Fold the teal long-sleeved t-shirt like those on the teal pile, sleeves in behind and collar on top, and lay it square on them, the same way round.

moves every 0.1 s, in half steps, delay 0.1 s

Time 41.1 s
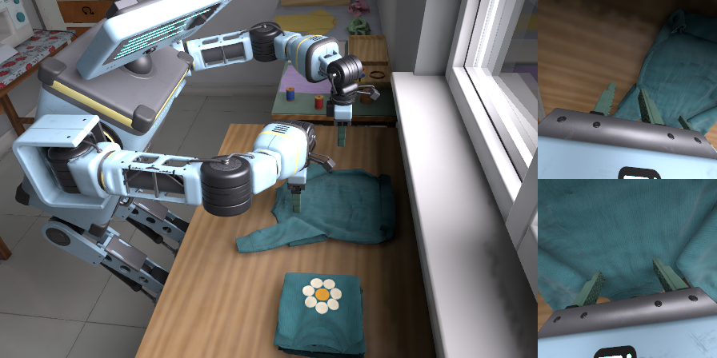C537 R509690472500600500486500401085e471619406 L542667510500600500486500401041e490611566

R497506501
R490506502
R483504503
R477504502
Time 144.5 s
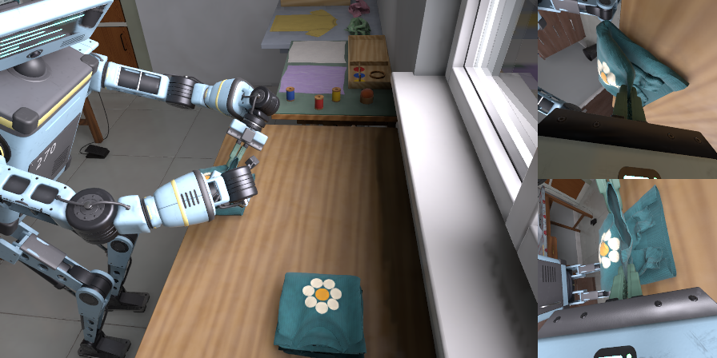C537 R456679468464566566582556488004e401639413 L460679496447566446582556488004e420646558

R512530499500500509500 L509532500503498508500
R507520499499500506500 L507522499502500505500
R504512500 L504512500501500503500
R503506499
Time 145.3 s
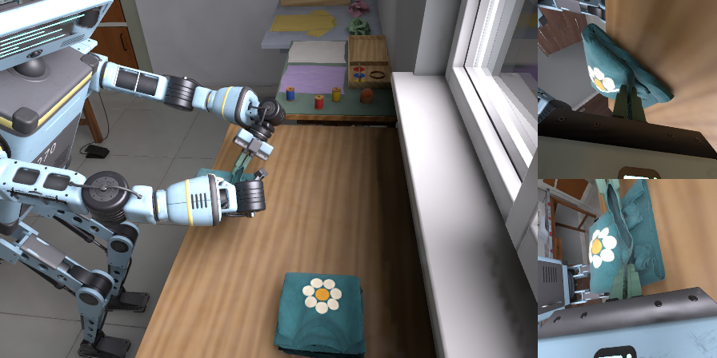C537 R458685467461565566580559489004e403638423 L462685496445564447580560489004e420644552

hold
R499500502500500500500
R500500500 L502500501
R501500498
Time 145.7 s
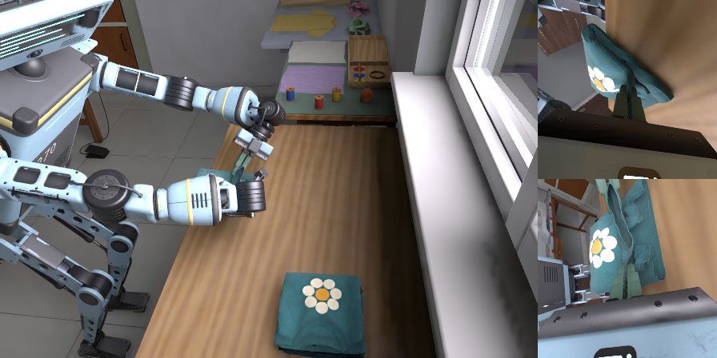C537 R458685467461564566579560489004e403638424 L462685496445564447580560489004e420644552

hold
hold
hold
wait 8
R500500500500500500522 L500500500499502502522
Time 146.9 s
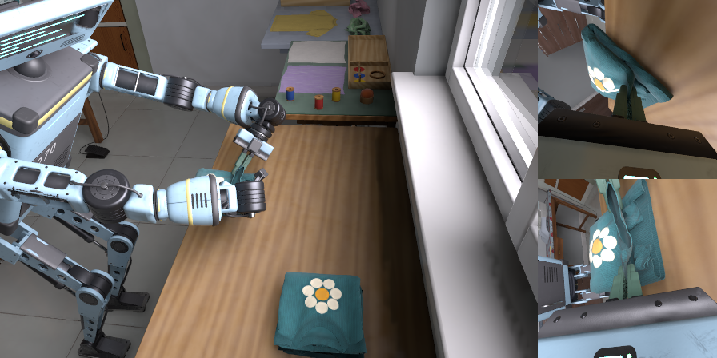C537 R458685467461564566579560489004e403638424 L462685496445564447580560489004e420644552

hold
L501498498
R500498500 L500496500
R498496499 L499496502
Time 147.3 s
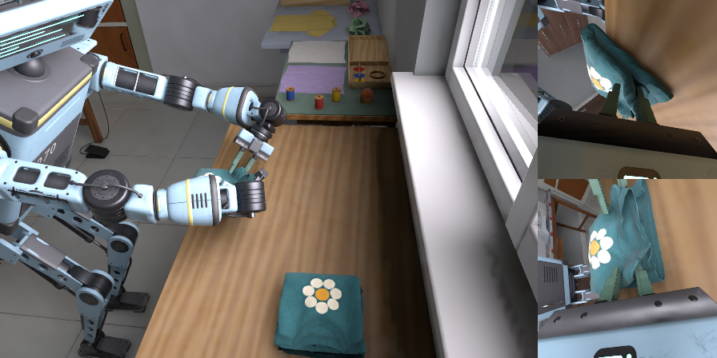C537 R458685467461564566579560489026e403638424 L462685496444563447579560488026e420642550

R499494497 L500496504502500501500
R500494496 L502494505
R500494491 L503496508
R501496485 L506498512499500497500
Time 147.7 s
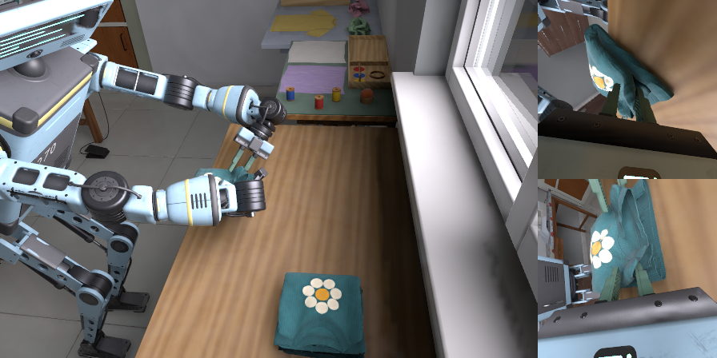C537 R458683467461564566579560489026e403638422 L462683497444564447579560489026e421642551

R502498481501500498500 L509496518
R502498477500500496500 L511496523499500497500
R501498470 L511498527
R502496468499500497500 L510498529499500497500
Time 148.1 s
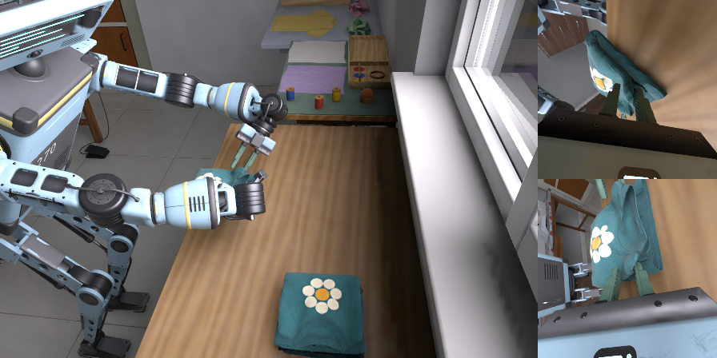C537 R458683462462565566580558489026e402638418 L464683502445564447580559488026e421641553

R500494471499500493500 L506496529499500493500
R496494471498500490500 L502494529499500488500
R493492468498500486500e480502431 L499490530498500486500
R491486467498500481500 L498484532498500481500
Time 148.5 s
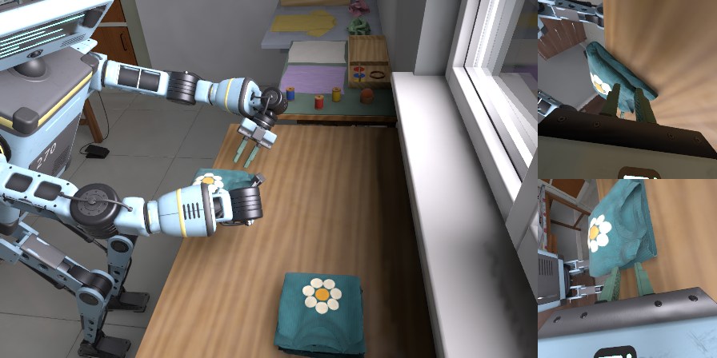C537 R458682455466568565584553488026e399638407 L465682508449567447584553488026e420644564

R487480467498500481500 L497480534496500480500
R483478470498500481500 L496476536496500480500
R484480473499500484500 L496478531497500483500
R486482478500500487500 L494482526497500488500
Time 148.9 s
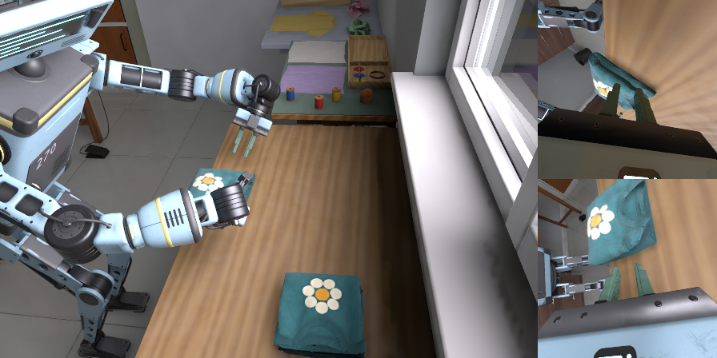C537 R455677448477573564591540487026e392638392 L464677516460573445591540487026e417648578

R492486485500500491500 L498488519499500493500
R495492491498500495500 L499492511500500496500
hold
hold
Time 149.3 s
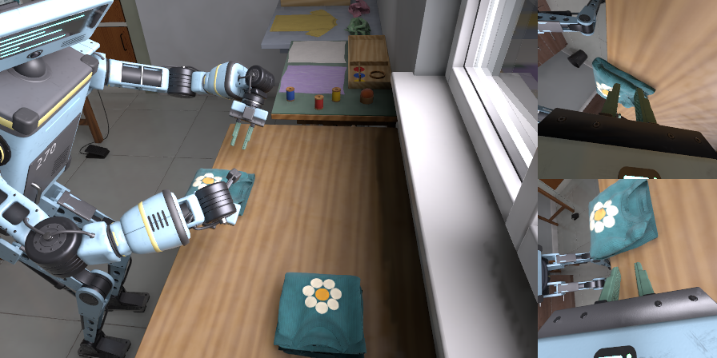C537 R453675445482575563593534487026e390638388 L464675519464575444593534487026e415648582

R500500500
hold
R500500500500500500540 L499500502500500500540
R498498499501500498540 L497498501501500498540
R495494497500500496540 L496494503500500496540
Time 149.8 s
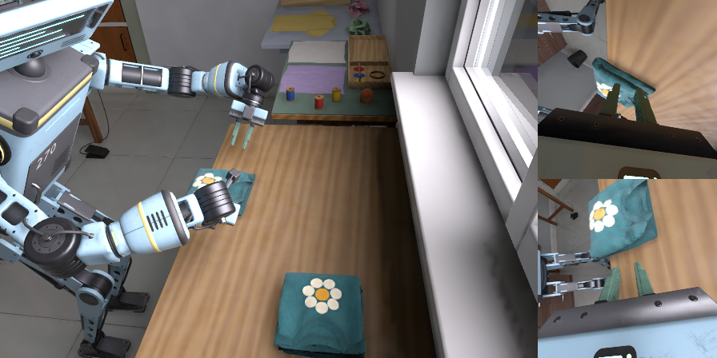C537 R453675445482575563593534487035e389638387 L464675519464575445593534487039e415648582

R490490498500500491540 L493490506502500492540
R486484496502500487534 L488486506503500488529
R480480495501500485500 L484482506504500482500
R476480495500500482500 L481478507503500479500
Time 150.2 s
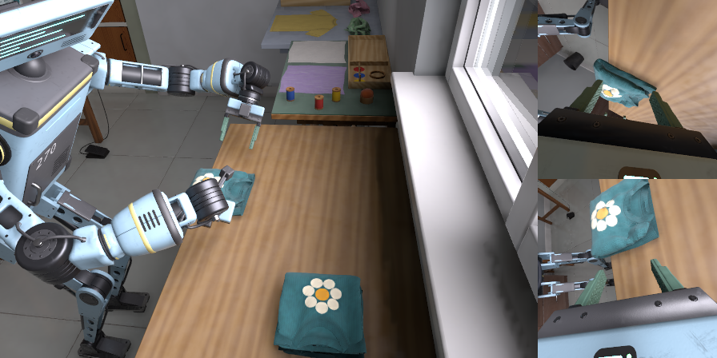C537 R451672444488576564595527487091e385638381 L462672520470579446595528487090e413648587

R475482497499500478500e462494458 L478478505504500478500
R475484497499500478500e462494460 L478482505504500478500
R477486498501500478500e465498466 L479486503504500478500
R478488499501500478500 L479488501504500478500
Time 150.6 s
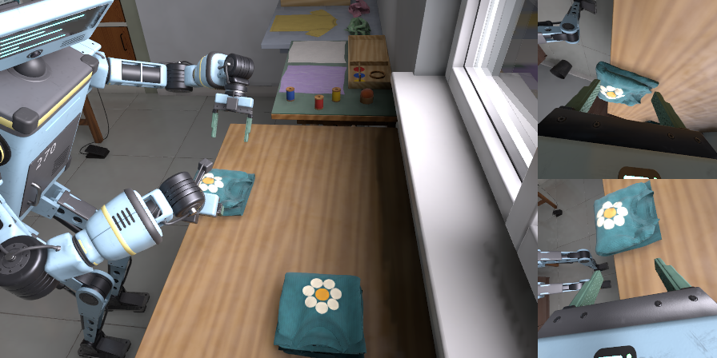C537 R445668444500578563599510486091e377637372 L457668521484584449599511488090e409649595

R478490501499500478500 L478490499504500478500
R477492502499500478500 L477492498506500478500
R477494502501498478500 L477494498507500477500
R479494501500498480500 L478494496504500478500
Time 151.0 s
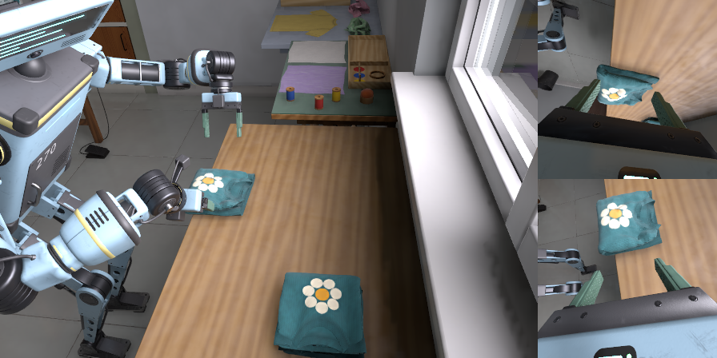C537 R440666444514576563599493486091e369638366 L452666521500588452599494488090e406649601

R480496504499500478500 L476496495504500478500
R480496504499500478500 L476498495504500478500
R480498504501500478500 L477498493504500478500
R482498505499500478500 L477498493505500476500
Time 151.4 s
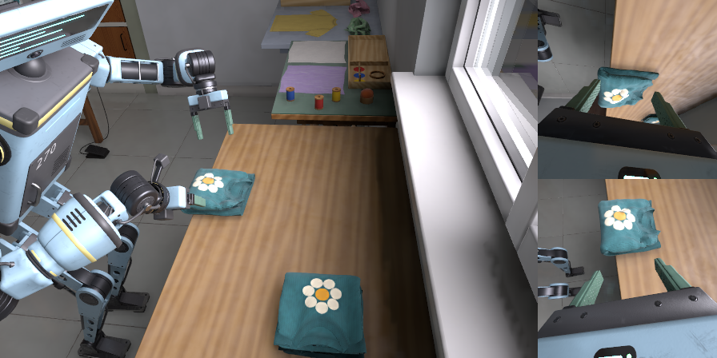C537 R436665445526573563596477487091e361638362 L447665520516588455596477487090e403649604

R481500507499500478500 L475500493507498477500
R483502508500500476500 L476504491507496475500
R482508509499498473500 L475508488507494472500
R480512510500496471500 L472512485505492471500
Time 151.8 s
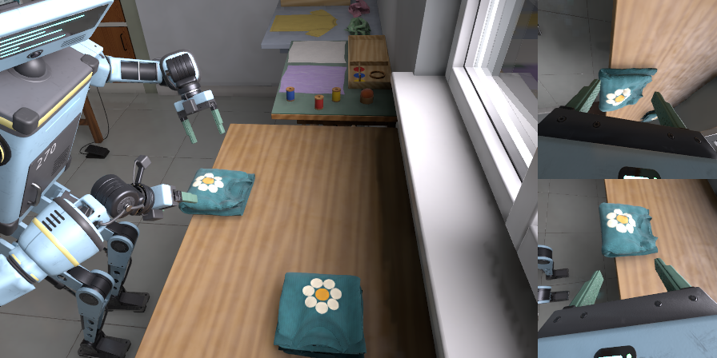C537 R432665446539567563590459487091e354639359 L441665518534586461590459488090e401651606

R479518512500498471500e466504488 L469518481505490471500
R479522517500498471500e468506489 L468524478507490472500
R480526519500496471500 L470526475507492472500
R480530519499498473500 L473526474505492471500
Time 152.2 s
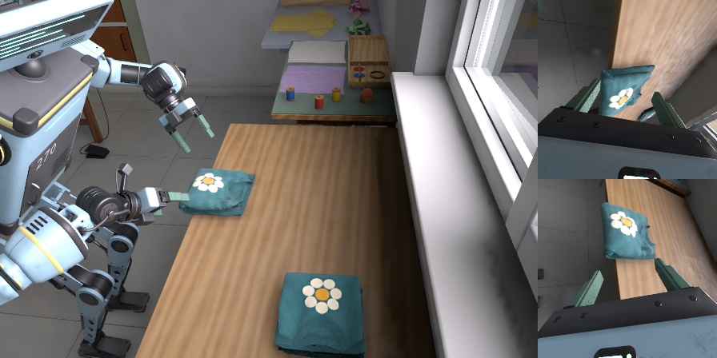C537 R427669449552557564579440489091e347641357 L435670514554578467580441491090e401657602

R483524516499498479500 L477522478504494478500
R490516511501498485500 L485516484503494484500
R494512508499500488500 L490514489503496488500
R493514510499500488500 L487512485502498490500e522478486
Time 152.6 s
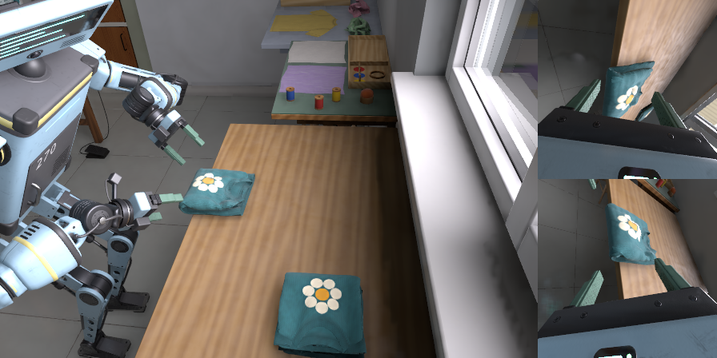C537 R424674452558549565570429491091e344645357 L430674509567569472570429493090e401663596

R493512510501498489500 L484512482501498489500e553424490
R494512508501498489500 L485510475501498489500e572390474
R497510507501500489500 L490512484502498490500e569376462
R496510509500500491500 L495514497503496493500e557372458
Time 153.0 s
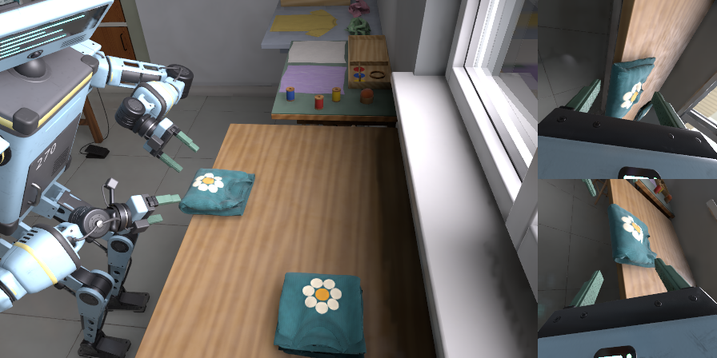C537 R423677455562544565564423491091e341649358 L427676505573563474563423493090e414642590

R494510508500500491500 L493514497503496495500e545388442
R494510508500498491500 L492512494503498493500e536400429
R495512511500498487500 L496516494506496487500e530408408
R496516518499498479500 L497520488505492480500e523430376
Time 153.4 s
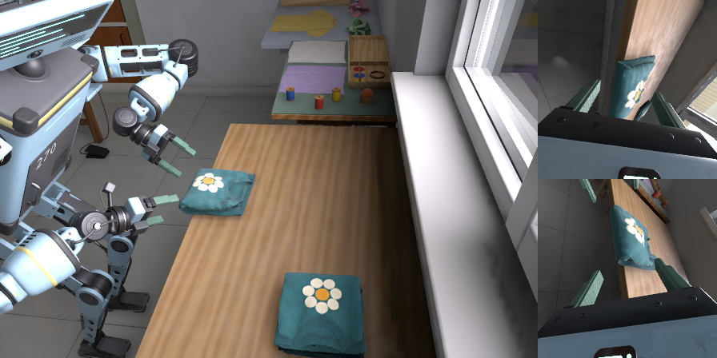C537 R422679456564540565558419492091e339654360 L426679504578558477558419493090e423619575

R495520524499498475500 L493522477503490475500e512468357
R496520527498498472500 L493522468502492472500e499500362
R495520529498498471500 L497522465500492471500e489520378
R497516530498496471500 L498522466498492472500e483528395
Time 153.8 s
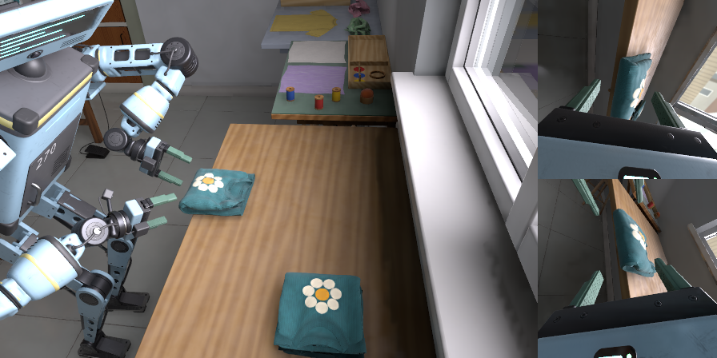C537 R421683462570527566541409494091e334666366 L426684498590541483541409494090e423617545

R502516529497498474500 L501518470499494475500e482518412
R507512528499498484500 L505512476499496484500e483510439
R512510526499500493500 L512510484499498493500e489496466
R524508529499500497500 L519510492e494482480
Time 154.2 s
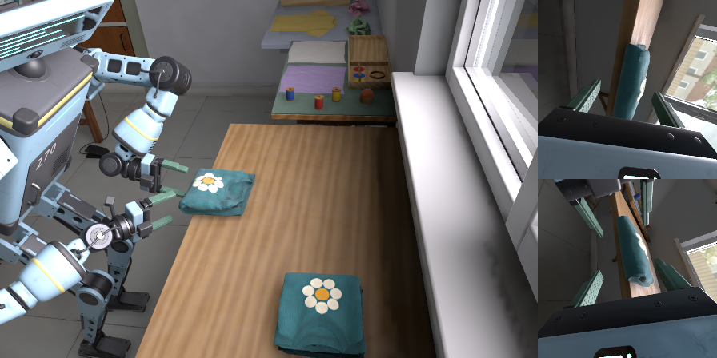C537 R421686468572517567526404496091e332675373 L426687492596526486526403497090e420619531

R531506528 L524508496e495478487
R529504523 L524504500e500482500
R525502518 L522502501e502488505
R516502512 L514502502
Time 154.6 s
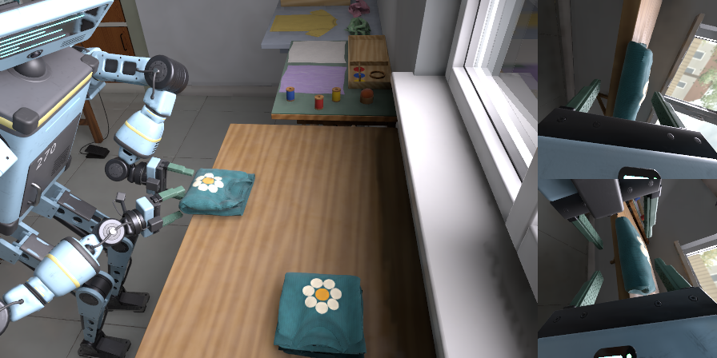C537 R427688474572517567526403496091e340678378 L432688491596526486525403497090e419616530

R511502505 L508500502
L504500502
L502500501
hold
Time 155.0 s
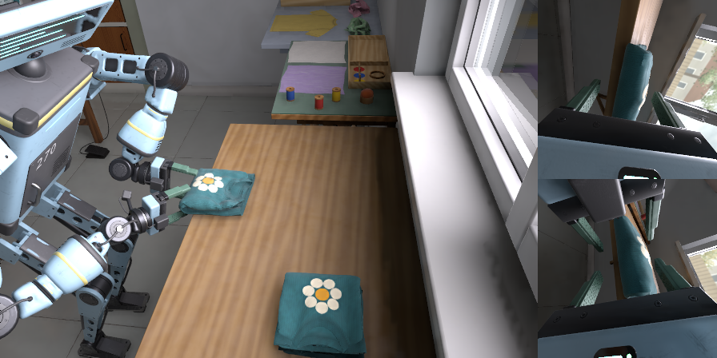C537 R429688475572517567526403496091e341679378 L433688492596526486526403497090e420615530

hold
R500500500500500500492 L500500500500500500492
R503500499 L503502499
R504500500 L504502500500500500492
R504502500500500500492
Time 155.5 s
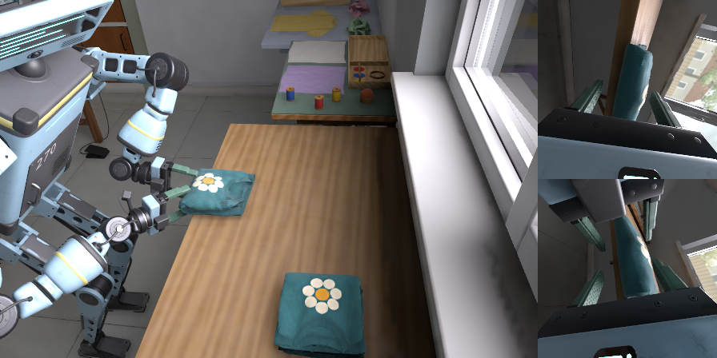C537 R430688475572517567526403496083e341679378 L434689492596526486526403497077e420615530

L503500499500500500492
R503502499500500500492 L503500499
L503500499500500500492
R503502499500500500492 L504502500
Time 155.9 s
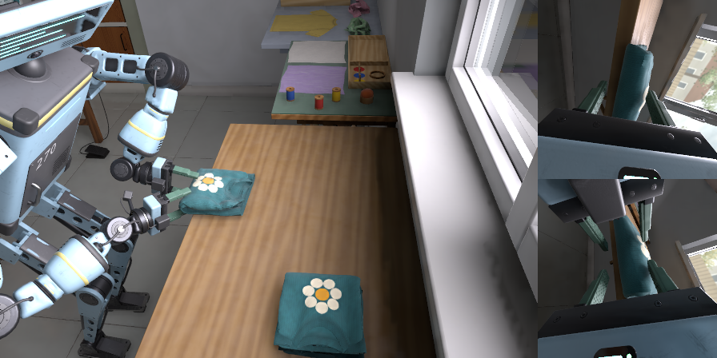C537 R430688475572517567526403496067e342679378 L434689492596526486526403497063e420615530

L504502500500500500492
R504500502500500500492
R504500500 L503502499500500500492
R503502499500500500492
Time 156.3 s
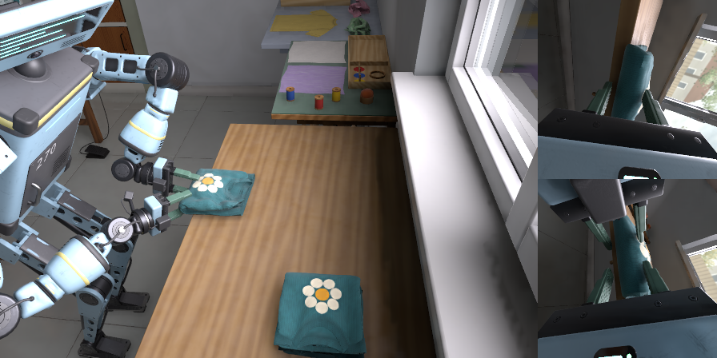C537 R431688475572517567526403496051e342679379 L435689492596526486526403497047e420615531

R503502499 L503502499500500500492
R503502499500500500492
L503500499500500500492
R502502501500500500492 L503500499
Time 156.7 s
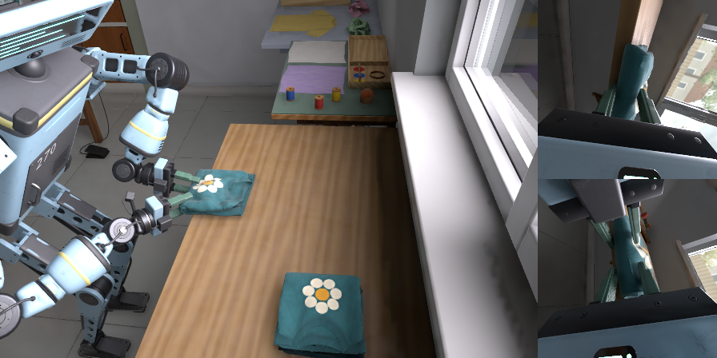C537 R432689475572517567526403496035e342679379 L436689491596526486526403497031e420615531

R504502500 L504502500500500500492
R504502500500500500492 L504502500
L503502499500500500492
R503502499500500500492 L503500499
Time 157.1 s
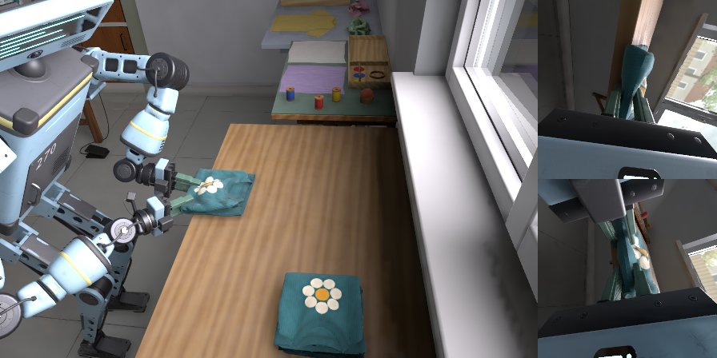C537 R432689475572517567526403496019e343679379 L436690491596526486526403497016e420615531

L503500499500500500494
R503502499500500500495 L504500500
L502502501500500500495
R502500501500500500496 L502502501
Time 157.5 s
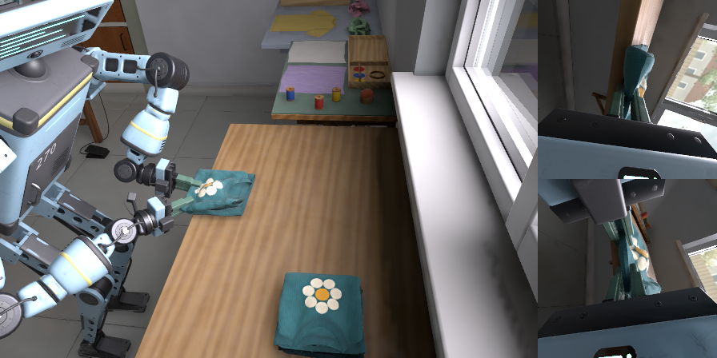C537 R433689475572516567525403496011e343679379 L437690491596526486526403497011e420615531

L500500500500500500495
R500502500500502500496
hold
hold
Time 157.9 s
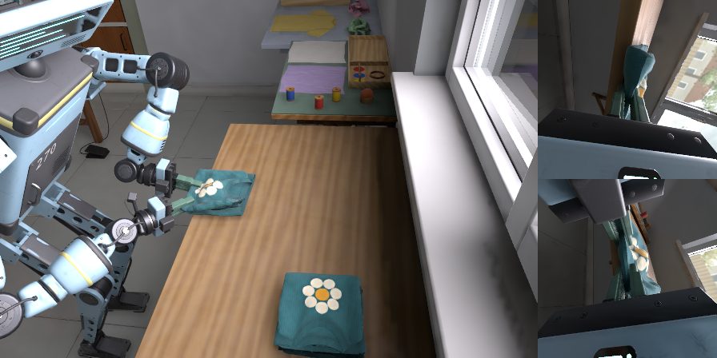C537 R433689475572516567525403496010e343679380 L437690491596526486526403497011e420615531

hold
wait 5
R501498498499500502500 L500498500502500501500
R501494498 L502494501
R502488501500498504500 L502488501500500504500
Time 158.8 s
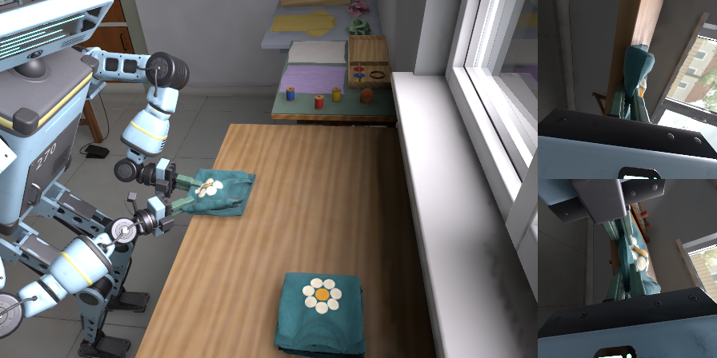C537 R433689475572517567526403496010e343679379 L437689491596526486526404496011e420614531

R502484501501498507500 L500484500501500507500
R503476499500500509500 L503478499503500508500
R503472499501500512500 L504472500502500510500
R505470498500500513500 L504470500501500512500
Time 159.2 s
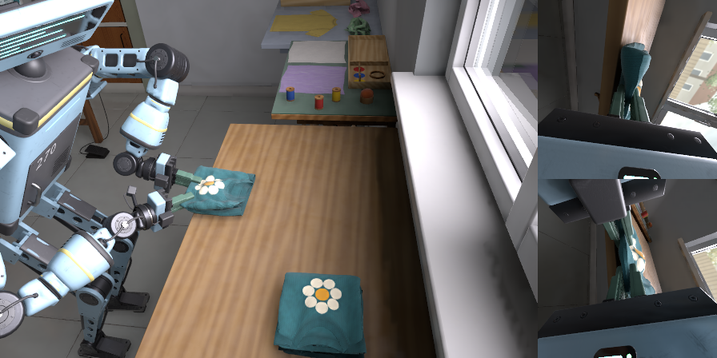C537 R433684475571521567533406496010e348674376 L437684491594533487532405495011e420608535

R507466499502500514500 L505468498502500514500
R510466498503500517500 L509466500503500517500
R512464499502500519500 L512466499503500517500
R514466498502500519500 L514466498503500517500e492448531
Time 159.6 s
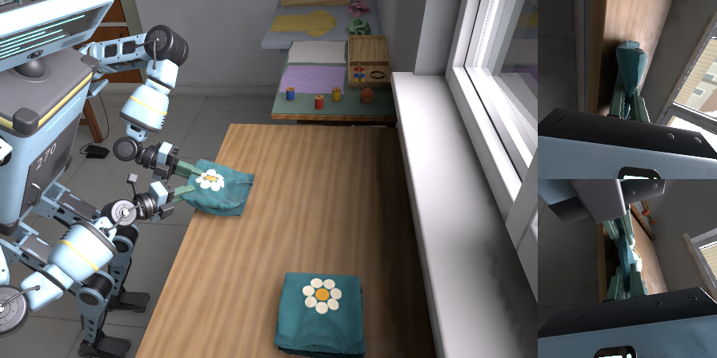C537 R435676474568529568544410494010e356666373 L439677491589544487543410493011e420598542

R515464496502500519500 L516464499504500520500e491450538
R517464497502498519500 L517464497504500520500e491452542
R519464498502498519500 L519466498502500519500
R519466498502500519500 L519466498502500519500
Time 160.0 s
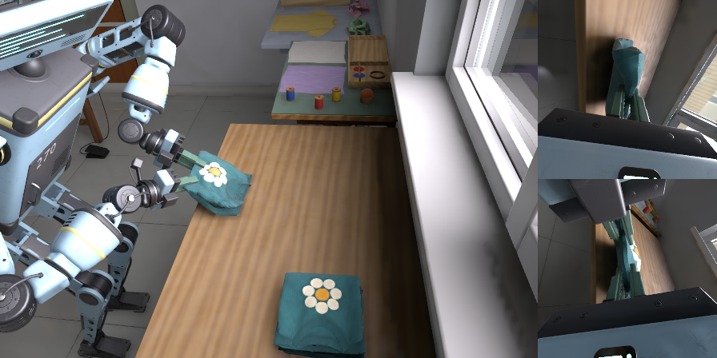C537 R439669474563537569556418492010e364656371 L443670490582556489556417491011e418588551

R519464498501500516500 L517464497503500517500e495478544
R519466498501500516500 L515464496501500516500e499494544
R519466498502500514500 L517466497502500514500e498494537
R519466498502500514500 L519466498503500512500e493484525
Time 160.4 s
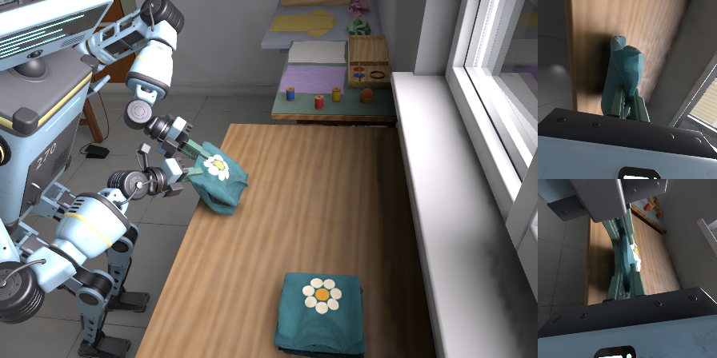C537 R443661473558543569566425491010e370648371 L447662490574566490566425490011e417584559

R517468497500500513500 L517466497501500512500
R517466497501500512500 L517466497501500512500e497494525
R519466498501500512500 L519466498501500512500e502508528
R521468497501500512500 L519468498502500514500e500502520
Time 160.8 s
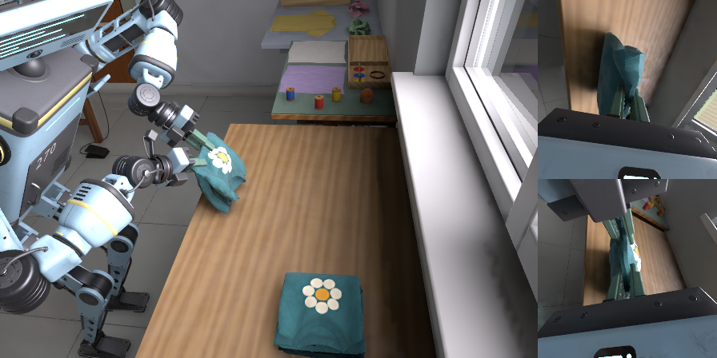C537 R447653473553548570573432491010e375641372 L451654489568573490572431490011e416583564

R521470497503500512500 L519468498503500512500e497494512
R520468496503500512500 L520468496501500512500e495490506
R519470498501502512500 L517470497501500512500
R516474499500502509500 L514474498502500510500
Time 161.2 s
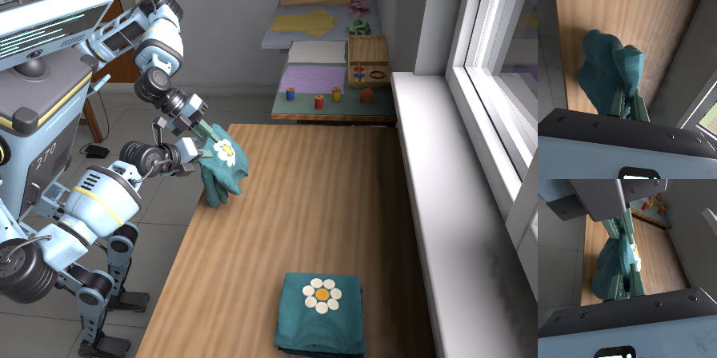C537 R452646472549551570579439489009e379636374 L455647488561579491578439489011e415581566

R514480498501500507500 L512480499501500507500
R510486498502500505500 L508486497500500504500
R505492498500500504500 L505492498501500503500
R503496499 L503496499501500503500
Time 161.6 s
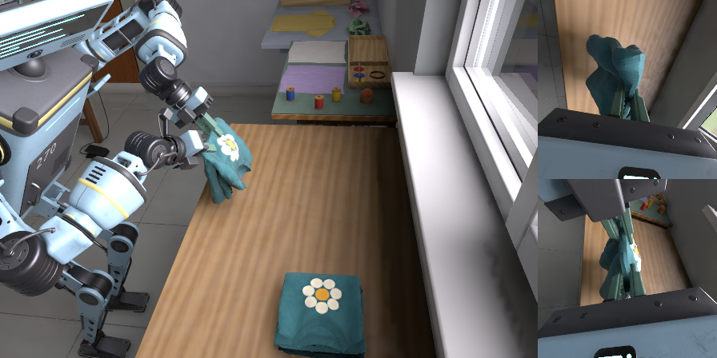C537 R454643472547553571581443489009e381634376 L457644488557582492581442488011e415581566

hold
hold
hold
hold
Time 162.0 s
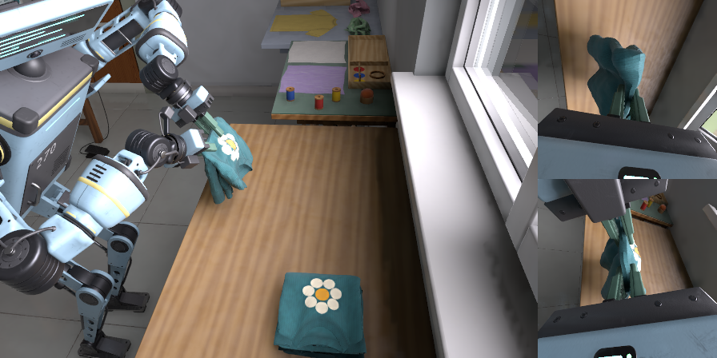C537 R454643472547553571582443489009e381634376 L457644488557582492581443488011e415581566

hold
hold
hold
hold
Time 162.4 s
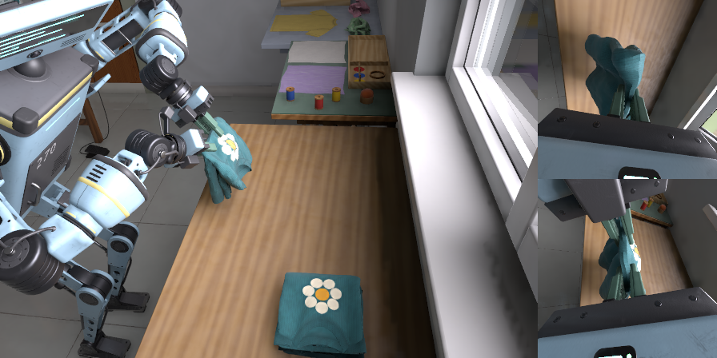C537 R454643472547553571582443489009e381634376 L457644488557582492581443488011e415581566

hold
hold
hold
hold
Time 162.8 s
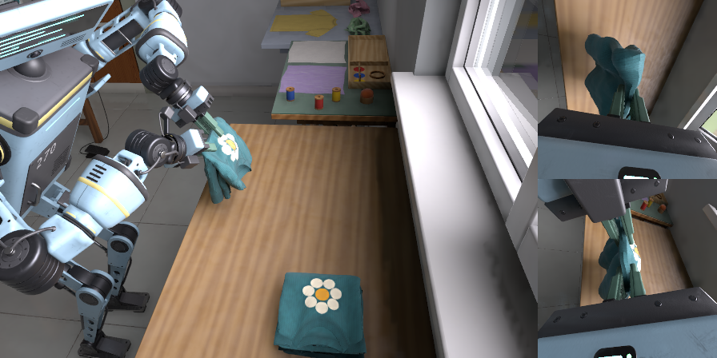C537 R454643472547553571582443489009e381634376 L457644488557582492581443488011e415581566

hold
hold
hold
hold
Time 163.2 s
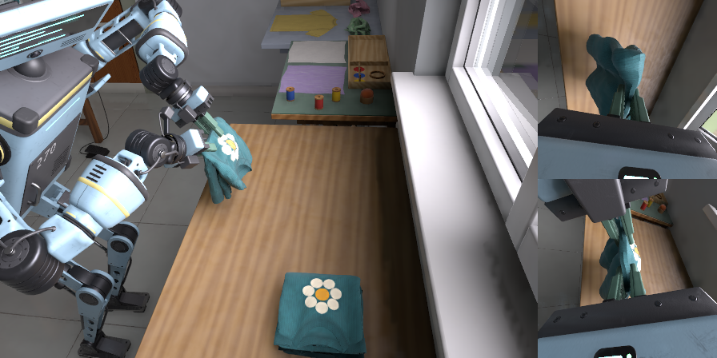C537 R454643472547553571582443489009e381634376 L457644488557582492581443488011e415581566

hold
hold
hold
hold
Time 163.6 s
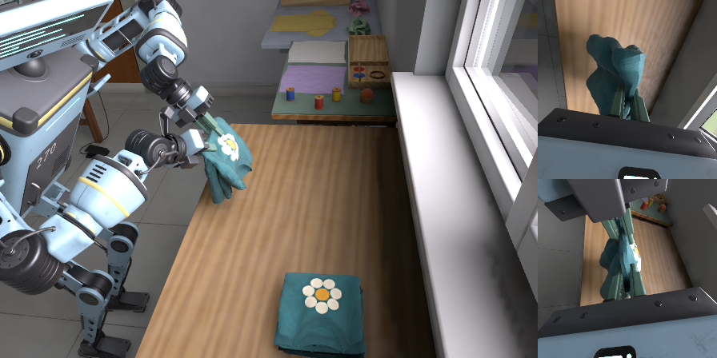C537 R454643472547553571582443489009e381634376 L457644488557582492581443488011e415581566

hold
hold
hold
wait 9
R501500498500502500500 L503500499500502500500
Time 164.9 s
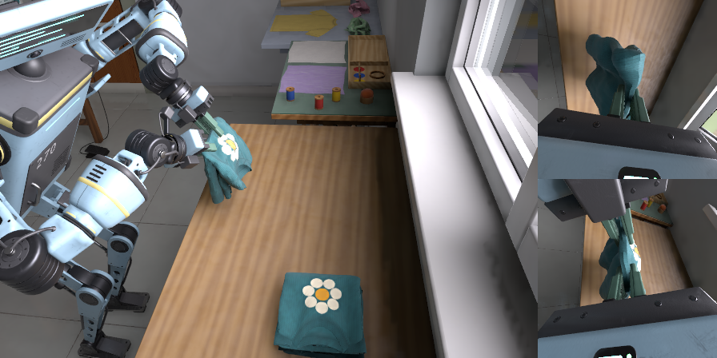C537 R454643472547553571582443489009e381634376 L457644488557582492581443488011e415581566

R502498496500504500500 L504498497500506500500
R501496494500510500500 L507496494500510500500
R502494492500514500500e495488491 L509492491500512500500
R503492488500518500500 L513490486500518500500
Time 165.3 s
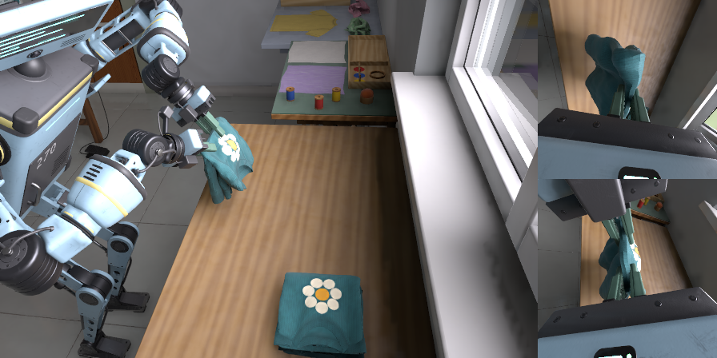C537 R454642471551553567580443483009e380633375 L459643487556582488580442483011e415582567

R504488486500522500500 L517490484500522500500
R504488486500524500500 L517490482500522500500
R507490486500524500500 L517488482500524500500
R507490486500524500500 L517490482499524502500
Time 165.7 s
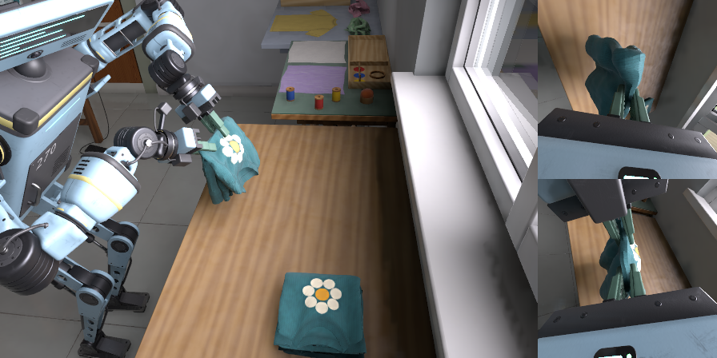C537 R455640467562553558576443470009e380631374 L463641483554582479576442469011e416584568

R506490487501524498500 L518492480500524500500
R504492486501524498500 L518492480500524500500
R504494486500524500500 L517492479500524500500
R506494487500524500500 L517492479500524500500
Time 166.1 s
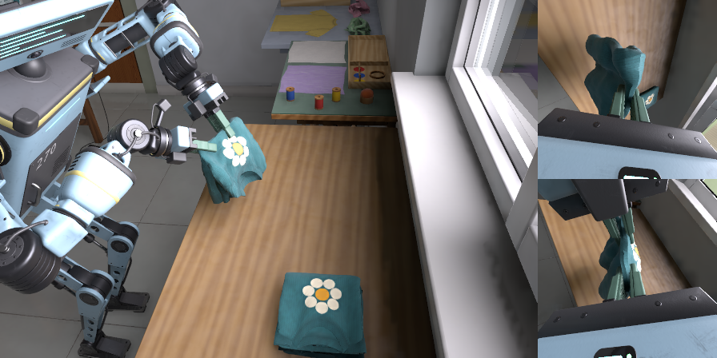C537 R457638464572552545569443456009e381632375 L467639478548582469569443456011e417587568

R508492488500524500500 L518492480500524500500
R506492487498524499500 L518492480500524500500
R505494489497524501500 L517492479500524500500e505510489
R507496490499526502500 L517494479501524498500
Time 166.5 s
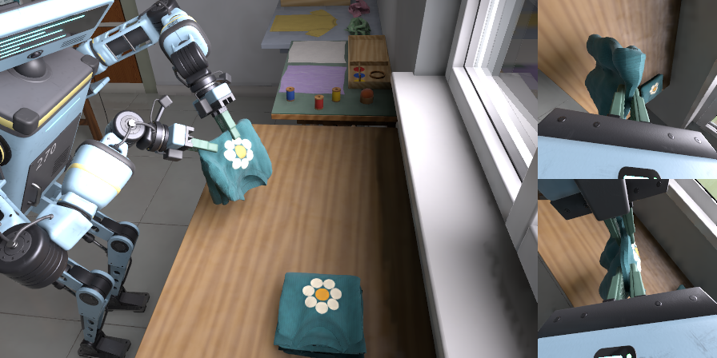C537 R458636462579552531560442444009e384631378 L471638474541582461560443444011e419590566

R510496489500526500500 L517496479501524498500
R508498488500524500500 L517496477500526500500
R508496488500524500500 L517496477500526500500
R508498488500524500500 L517498479500524500500
